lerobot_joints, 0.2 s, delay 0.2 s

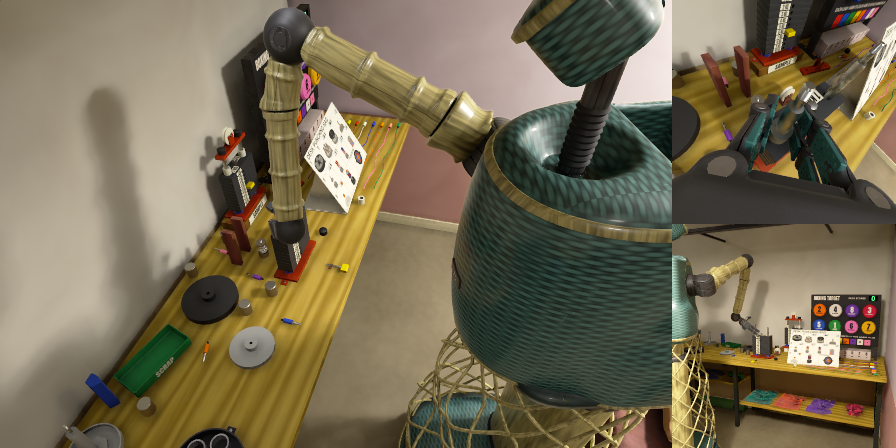R joints 120 24 5 120 -123 -65 -9, 624 -477 231, 27 -73 -62, -94 -35 0, 26. Torso joints 835. Base. Camera 407 550 1194, 3 -72 -69, -100 3 -7
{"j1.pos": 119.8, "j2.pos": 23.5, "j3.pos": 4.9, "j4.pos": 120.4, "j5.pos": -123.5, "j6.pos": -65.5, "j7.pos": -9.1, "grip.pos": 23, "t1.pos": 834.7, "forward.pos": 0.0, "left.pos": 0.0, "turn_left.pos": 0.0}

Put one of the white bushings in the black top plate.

{"j1.pos": 119.8, "j2.pos": 23.5, "j3.pos": 4.9, "j4.pos": 120.4, "j5.pos": -123.5, "j6.pos": -65.5, "j7.pos": -9.1, "grip.pos": 37, "t1.pos": 834.6, "forward.pos": 0.1, "left.pos": 0.0, "turn_left.pos": 0.0}
